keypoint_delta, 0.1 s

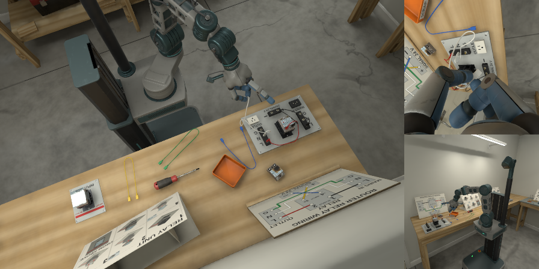R 103 944 545, 35 90 -27, 62 0 78, 1, tips 0 -10 157, -24 0 99, 0 10 155, -126 0 136. Base. Camera 1996, -7 92 38, 100 7 0

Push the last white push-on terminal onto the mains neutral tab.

R504501501501501504495501497t500510495i500500500m500490495r500500500 B541500501
